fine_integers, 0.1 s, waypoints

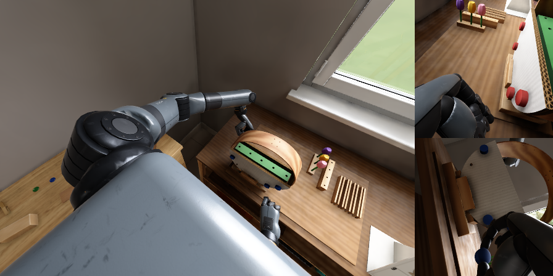R 335 -132 58, 67 -26 -70, 68 58 44, 9, tips 17 27 107, 25 62 109, 6 44 66, -13 41 58. L 530 165 91, -67 -6 -74, -48 79 37, 0, tips 24 -44 81, 24 -48 124, 6 -44 75, -13 -40 67. Base. Head 40 58. Camera 104 44 735, 41 34 -84, 64 -77 0
33482,-13215,5842,11564,20452,1462,912,1676,2740,10738,2531,6193,10912,560,4411,6602,-1340,4148,5829,52997,16491,9070,8004,-22765,-2311,0,2371,-4429,8057,2352,-4759,12397,560,-4360,7518,-1308,-4002,6703,0,0,0,6913,10055

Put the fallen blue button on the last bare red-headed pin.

33770,-5112,7046,8010,19271,1671,0,1814,2899,10604,2530,5683,10702,560,4410,6676,-1322,4093,5895,53586,13766,8627,8152,-22810,-2220,0,2449,-4381,8030,2355,-4598,12305,560,-4329,7555,-1295,-4004,6692,-3,0,-1,6877,10053
